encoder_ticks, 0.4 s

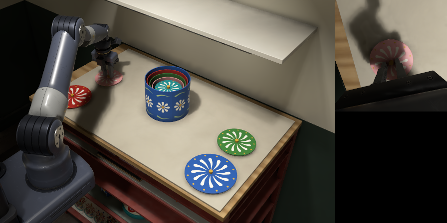R joints -29 66 47 -2 61 19, 621 308 39, 10 2 -100, 20 -98 0, 25. Torso joints 540. Base. Camera -368 -825 1038, 60 48 -64, 62 -78 0
1714,2796,2587,2027,2746,2260,25,540,0,0,2048

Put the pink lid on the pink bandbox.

1714,2800,2592,2028,2734,2260,25,540,0,0,2048
